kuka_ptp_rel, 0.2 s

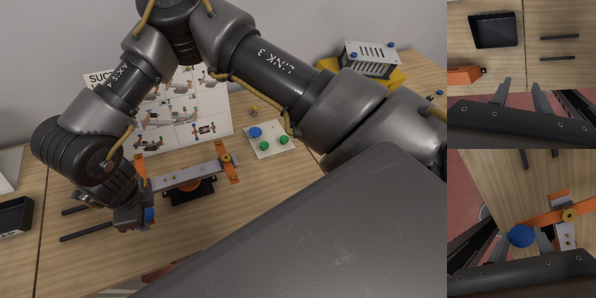R joints 99 -12 -108 110 -68 1 138, 348 52 993, 0 0 -100, 96 -29 0, 49. L joints 118 51 -128 116 -69 8 -58, 460 380 1057, 0 0 -100, -47 -88 0, 43. Torso joints 835. Base. Head -30 56. Camera 112 -35 1519, 48 -28 -83, -50 -86 0

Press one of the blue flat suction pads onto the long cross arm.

R: PTP_REL {A1 -0.79, A2 -0.14, A3 -0.66, A4 -0.62, A5 0.23, A6 -0.62, A7 -0.52}
R: GRIP(38.5)
L: PTP_REL {A1 -0.07, A2 -0.04, A3 -0.02, A4 -0.20, A5 0.04, A6 0.05, A7 -0.15}
